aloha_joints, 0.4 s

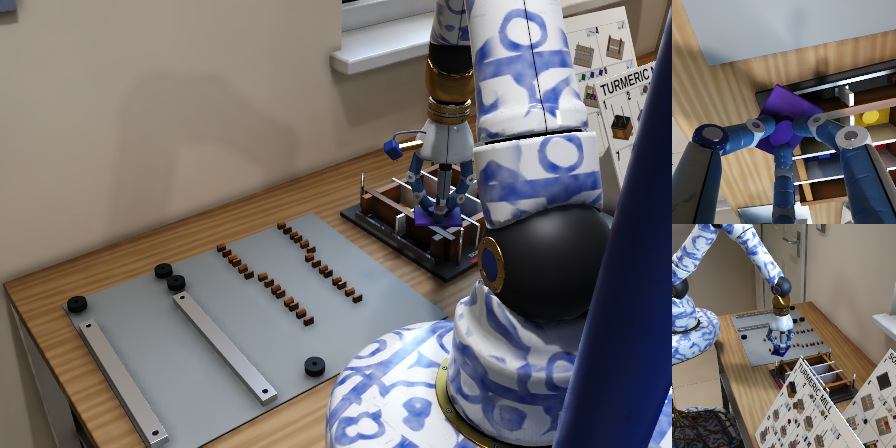R joints 32 31 -15 112 13 40 -4, 366 -297 119, 0 1 -100, 63 -78 -1, 20, tips 0 -18 146, 15 9 146, -16 9 146. Torso joints 507. Base. Camera -131 470 662, 57 -62 -54, -73 -68 1
[0.556, 0.537, -0.269, 1.949, 0.226, 0.696, -0.073, 0.14, 0.000, -0.018, 0.146, 0.015, 0.009, 0.146, -0.016, 0.009, 0.146, 0.507, 0.000, 0.000, 0.000]

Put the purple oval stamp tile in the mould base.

[0.611, 0.672, -0.344, 1.720, 0.298, 0.802, 0.110, 0.03, 0.000, -0.010, 0.143, 0.008, 0.002, 0.142, -0.009, 0.004, 0.143, 0.507, 0.000, 0.000, 0.000]
